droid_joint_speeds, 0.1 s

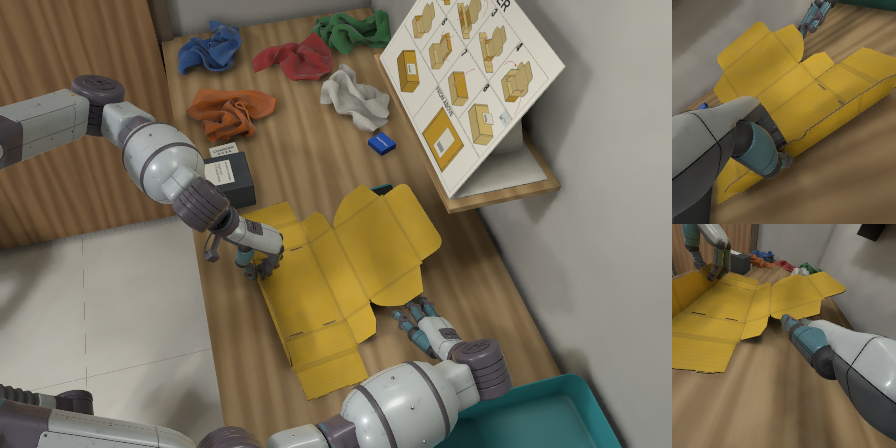R joints 88 19 -48 41 92 -85 -63, 870 -130 11, -25 11 -96, 21 98 5, 35, tips 72 128 91, 37 177 120, 7 190 125. L joints 75 51 -65 127 37 -87 70, 601 142 47, -13 -1 -99, -99 -3 13, 0, tips 22 -47 152, 26 -64 153, 6 -63 153. Torso joints 443. Base. Camera 549 -699 1239, 16 61 -78, 96 -26 0

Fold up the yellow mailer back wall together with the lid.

[-0.04, 0.14, 0.09, 0.34, 0.16, -0.38, 0.75, 0.71, 0.000, 0.000, 0.000, 0.000, 0.000, 0.000, 0.000, 0.000, 0.000, 0.00, -0.01, 0.00, -0.01, 0.00, 0.01, 0.00, 1.00, 0.000, 0.000, 0.000, 0.000, 0.000, 0.000, 0.000, 0.000, 0.000, 0.000, 0.000, 0.000, 0.00]
